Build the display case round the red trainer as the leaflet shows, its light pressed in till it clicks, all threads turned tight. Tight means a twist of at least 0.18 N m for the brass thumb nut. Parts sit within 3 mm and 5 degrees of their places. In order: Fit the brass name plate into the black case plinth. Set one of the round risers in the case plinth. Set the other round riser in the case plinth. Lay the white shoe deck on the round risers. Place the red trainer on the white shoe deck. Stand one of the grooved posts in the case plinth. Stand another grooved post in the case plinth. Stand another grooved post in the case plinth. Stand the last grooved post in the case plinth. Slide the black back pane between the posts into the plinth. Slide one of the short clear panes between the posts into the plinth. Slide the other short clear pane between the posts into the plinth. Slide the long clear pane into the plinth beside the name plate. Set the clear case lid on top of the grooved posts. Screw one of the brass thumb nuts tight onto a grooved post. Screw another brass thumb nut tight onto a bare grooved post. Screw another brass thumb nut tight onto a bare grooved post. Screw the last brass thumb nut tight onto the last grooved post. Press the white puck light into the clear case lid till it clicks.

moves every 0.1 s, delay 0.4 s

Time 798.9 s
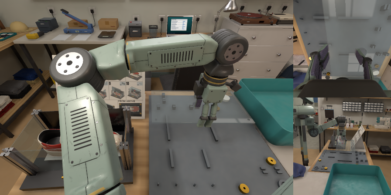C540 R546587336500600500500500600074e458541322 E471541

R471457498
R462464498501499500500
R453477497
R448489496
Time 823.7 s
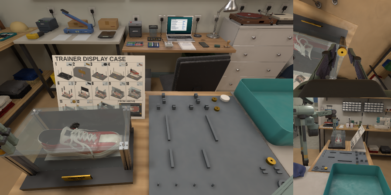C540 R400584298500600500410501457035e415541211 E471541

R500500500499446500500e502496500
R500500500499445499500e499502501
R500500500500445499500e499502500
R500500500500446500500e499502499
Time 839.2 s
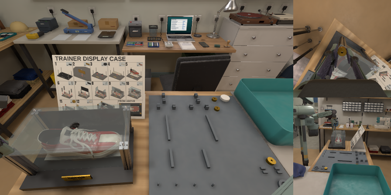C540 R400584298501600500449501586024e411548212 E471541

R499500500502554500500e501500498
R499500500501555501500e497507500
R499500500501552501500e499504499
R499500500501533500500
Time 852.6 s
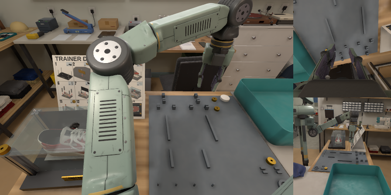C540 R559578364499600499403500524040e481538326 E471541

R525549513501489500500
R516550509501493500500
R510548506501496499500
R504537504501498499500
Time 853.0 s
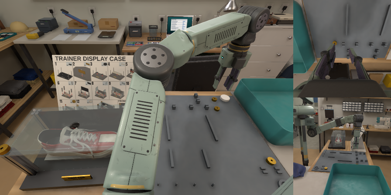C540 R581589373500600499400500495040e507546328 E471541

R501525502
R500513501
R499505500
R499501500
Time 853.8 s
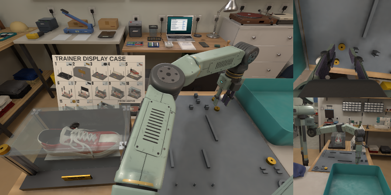C540 R588614376500600500401500486040e510557331 E471541

hold
R501508501500502500497
R502516502500504500500
R502521501
R501521501501502500500
R500516500
R500511500
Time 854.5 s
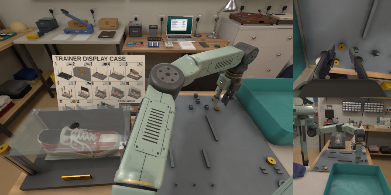C540 R588615377500600500401500487040e510557331 E471541

hold
R500501500
R500500500500500500477
hold
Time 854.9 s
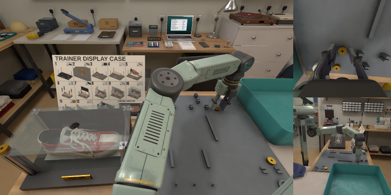C540 R589623377500600501400500490037e510561332 E471541

hold
hold
hold
hold
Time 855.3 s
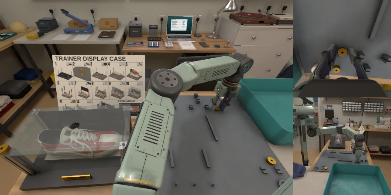C540 R589624377500600501400500490034e510562332 E471541

hold
hold
hold
hold
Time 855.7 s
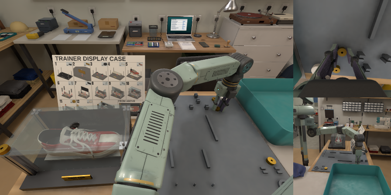C540 R589624377500600501400500490025e510562332 E471541

R499488500
R498474499
R496460497500499500500
R493453495
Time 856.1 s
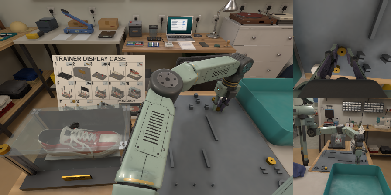C540 R589624377500600501400500490024e510562332 E471541

R490446495500497500500
R487447494500496501500
R483447493500495501500
R479449492499493500500
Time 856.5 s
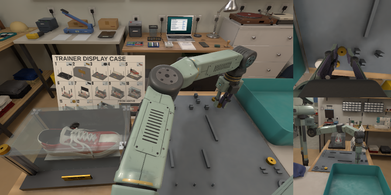C540 R588615376500600501401500490024e510557331 E471541

R475452492499492500500
R470453492499490500500
R465457491500488500500
R461461491500486500500e468482493
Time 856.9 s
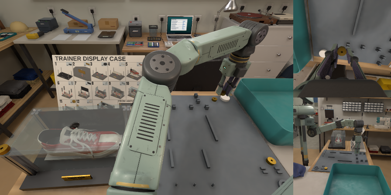C540 R582592374500600502401500484024e505545328 E471541

R457466491499484501500e465490494
R454471491499482500500
R452476490499481500500e459492492
R450479490499481500500e458497492
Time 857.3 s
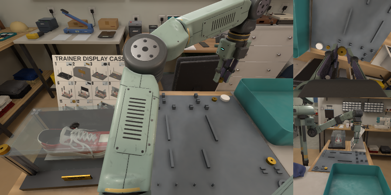C540 R568571369500600502405501468024e491533324 E471541

R450485491499481500500e459497489
R450489491499481501500e459494484
R449492491499480501500e459494481
R450495491499481500500
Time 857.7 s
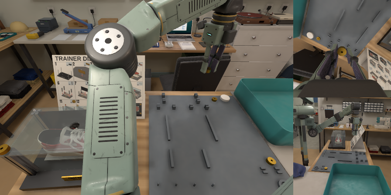C540 R551560366500600501415501447024e478530321 E471541

R451498493499481500500
R451499493499481500500
R451499492500481500500
R450500491500480500500
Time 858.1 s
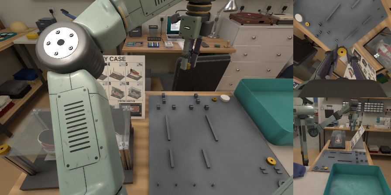C540 R528554361500600501436501423024e456527313 E471541

R450500492499480501500
R450500492499481501500e472502474
R452499492499481500500
R451500492500481500500
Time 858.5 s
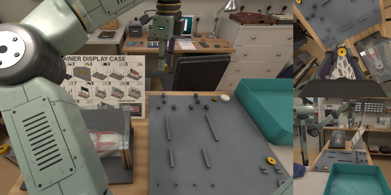C540 R509554358500600501456501410024e444526304 E471541

R451500492500481500500
R451500492500481500500
R451500492499481500500
R450500492499480501500e484504474
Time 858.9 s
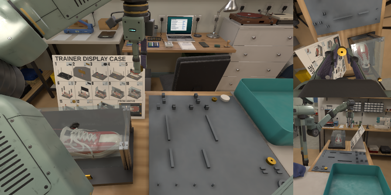C540 R488554354500600500484500401024e432527292 E471541

R451500491500481501500
R451500491500481500500
R452500492500481500500
R451500492499481501500
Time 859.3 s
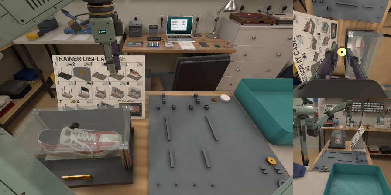C540 R465554350501600500515500401024e421528277 E471541

R451500492499481501500
R451499492500481500500
R451501492500481500500
R451503492500481501500e495504487
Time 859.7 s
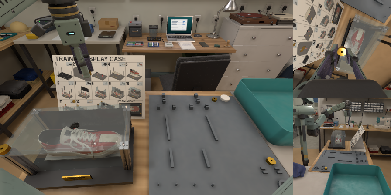C540 R447554347501600501539500408024e417529269 E471541

R452509492500481501500e493507489
R453517492500481500500
R458529493500483500500
R467538495500487501500
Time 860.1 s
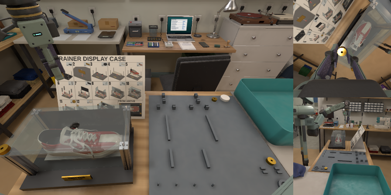C540 R426554344501600500563500423024e415529261 E471541

R478542496500492501500
R489538498500496500500
R496528499500498500500
R499517500
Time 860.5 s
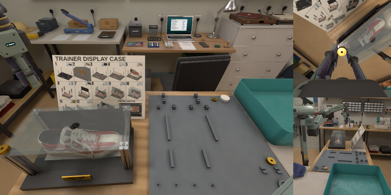C540 R406561340501600500582499442024e412533256 E471541

R501508500
hold
hold
R500499500
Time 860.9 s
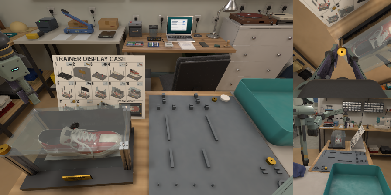C540 R400578339500600500586500450024e408540252 E471541

hold
hold
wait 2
R496502494
R493505489
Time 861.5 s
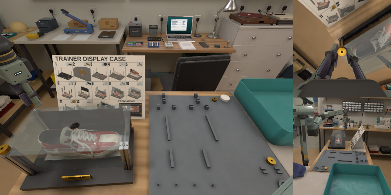C540 R400579339500600500586500450024e408540252 E471541

R494506490
R497505494
R499503498
R500501500
hold
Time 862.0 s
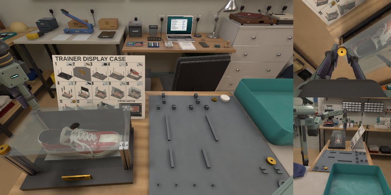C540 R398580336500600500586500449024e407541250 E471541

hold
R500500500
R500501500
R500502500
R500503500
R500504500
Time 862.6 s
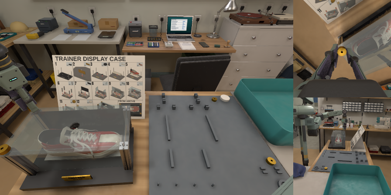C540 R398581335500600500586500450024e407542248 E471541

R500504500
R500503500
hold
hold
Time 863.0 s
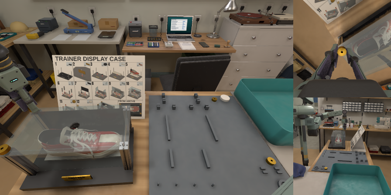C540 R398582335500600500586500449024e407542248 E471541

R500502500500522500500
R500503500500545500500e494516503
R500503500500556500500
R500503500501556500500
R500503500501555500500e498505499
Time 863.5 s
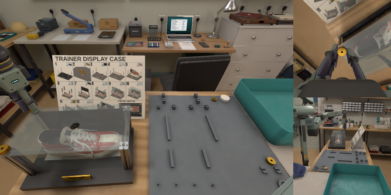C540 R398583335500600500585500447024e407542248 E471541

R500503500501556500500e499502499
R500503500500557500500
R501503500500555500500e499503500
R501503499500556500500e500499498
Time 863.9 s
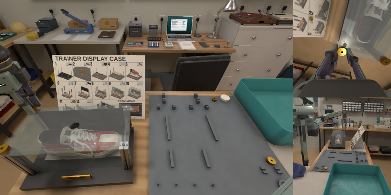C540 R398583335500600500514500401024e404548249 E471541

R501503499500557500500
R501503499500557499500e499503500
R501502499500556499500e501499498
R500502499500556500500
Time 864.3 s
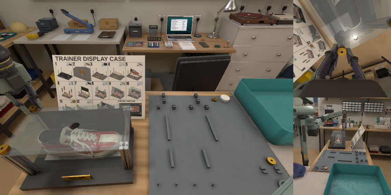C540 R398583335500600500446500416024e404549249 E471541

R500502498500555499500e500499498
R500502498500556499500
R500502498500556500500e498505500
R500502498500557500500e500500499
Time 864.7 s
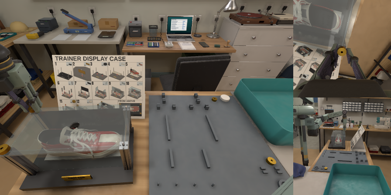C540 R398583336499600500400499492024e404549249 E471541

R500502498500556500500e501498498
R500502498500555500500e500501499
R499502498500556500500e501497497
R499502498500556501500
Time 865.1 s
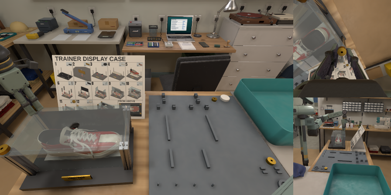C540 R398583336500600500419500559024e404549249 E471541

R499502498500556501500e498505500
R499502499500555500500e500500498
R499502499500556500500
R499502499500556500500
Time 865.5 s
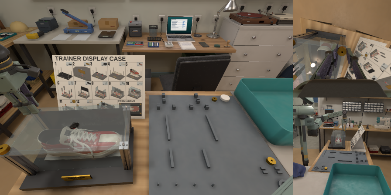C540 R398583336500600500487500599024e404548249 E471541

R499502499500553500500
R499502499501534500500
R499502499500514500500
hold
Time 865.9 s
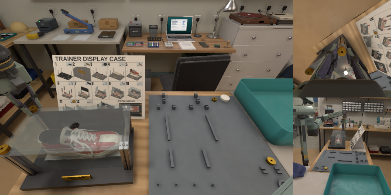C540 R398583336500600500562500578024e404549249 E471541

hold
R499501500500499500511
R499501500500494500500
R499500500500476500500e502493498
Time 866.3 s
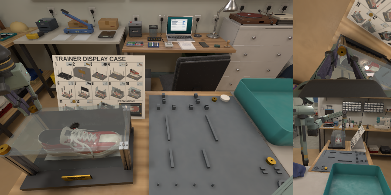C540 R398583335500600500588500547024e403552250 E471541

R500499500500457500500
R500499500500448500500
R500501500500447499500
R500500500500445499500
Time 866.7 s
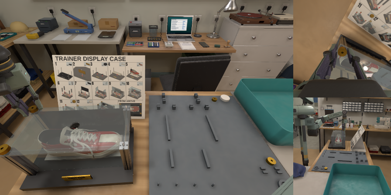C540 R398584335500600500580500560035e404551250 E471541

R500500500499445499500e506484497
R500499501499446500500
R500500500500446500500
R500500500500446500500
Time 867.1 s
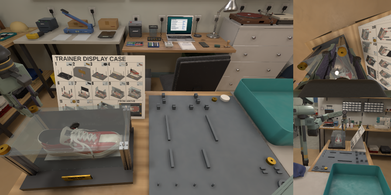C540 R398584335500600500524500597035e405547249 E471541

R500500500500446500500e501498499
R500500500500445500500
R500501500500446500500e499503500
R500499500499446500500
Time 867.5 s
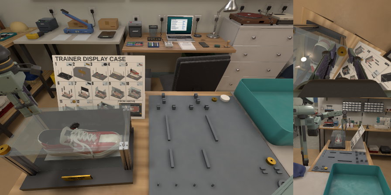C540 R398584335500600500448500585035e407541248 E471541

R500500500499445500500e499502501
R500500500500446500500e499502500
R500501500500447500500e500500499
R500500500500446500500e499501500
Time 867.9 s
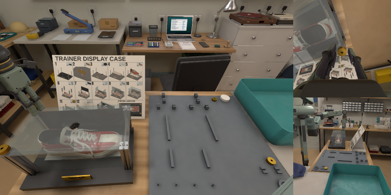C540 R398583336500600500402500522035e408539247 E471541

R500499500500446500500
R500500500499446500500e500501501
R500500500499445500500e500501501
R500501500500446499500e499503500
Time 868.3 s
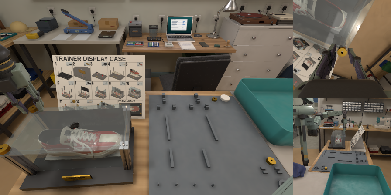C540 R398583335500600500417500445035e408540247 E471541

R500500500500446500500e500501499
R500500500500445500500e501498499
R500499500499446500500e499501500
R500500499499445500500
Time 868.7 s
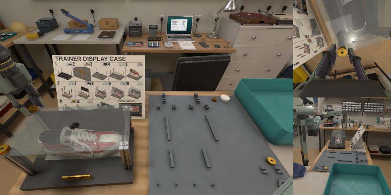C540 R398584336500600500481500402035e408540248 E471541

R500501500500449500480
R500500500500467500500
R500499500500489500500
R499500500500519500500
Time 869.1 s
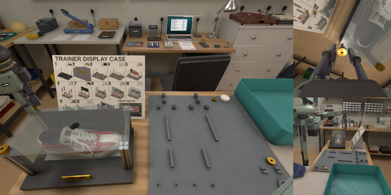C540 R398584335500600500565500424035e408539247 E471541

R500500500500543500500
R499500500501554500500e491520503
R499500500501556500500
R499500500501556500500
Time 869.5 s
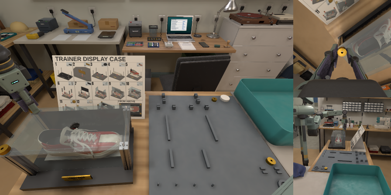C540 R398584335500600500582500443025e409537247 E471541

R499500500501555500500
R499500501501556500500
R499500501501555500500
R499500501501555500500e498505501
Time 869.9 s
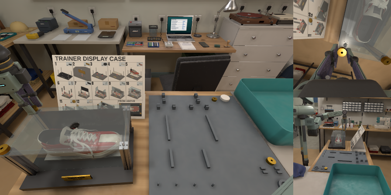C540 R398583335500600500509500400024e406544248 E471541

R499500501501556500500e500500499
R499500501501555500500
R500500501501554500500e501498498
R500500501501555499500
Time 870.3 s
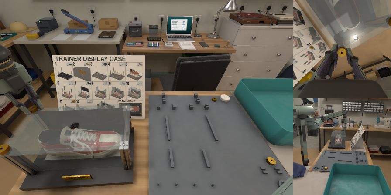C540 R398583335500600499434499425024e404549250 E471541

R500500501501556499500e499503500
R500500501501555499500e501497498
R500500501501555499500
R500500500501556500500e499502500
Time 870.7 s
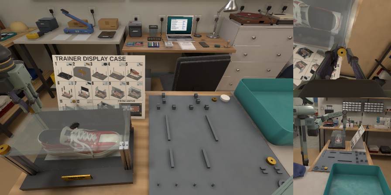C540 R398583335499600499401499486024e404548250 E471541

R500500500501556500500e500499499
R500500500501555500500
R500500500501556500500e499503500
R500500500501556500500e501496499
